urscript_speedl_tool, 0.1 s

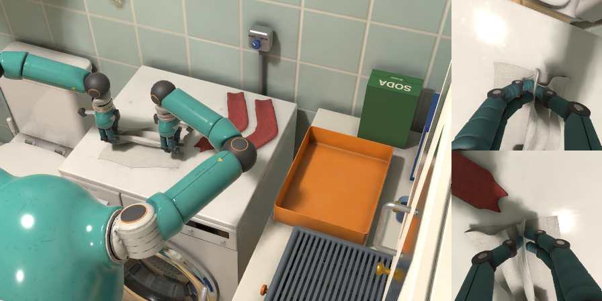R -196 1298 1252, 3 100 7, -33 7 -94, 0, tips 0 -13 144, 12 3 147, -12 4 146. L -390 1293 1290, 1 100 8, 17 -8 98, 0, tips 0 21 143, 12 5 144, -12 5 144. Base. Camera 2181, -2 72 69, 100 3 0

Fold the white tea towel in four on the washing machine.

speedl(in_tool([-0.017, -0.149, -0.126, 0.15, 0.05, 0.08]), a=5) # right
rq_move(255) # right
set_thumb([0.000, 0.000, 0.000]) # right
set_index([0.000, 0.000, 0.000]) # right
set_middle([0.000, 0.000, 0.000]) # right
speedl(in_tool([-0.007, 0.123, -0.127, -0.13, 0.03, -0.08]), a=5) # left
rq_move(255) # left
set_thumb([0.000, 0.000, 0.000]) # left
set_index([0.000, 0.000, 0.000]) # left
set_middle([0.000, 0.000, 0.000]) # left
set_base([0.000, 0.000, 0.00])
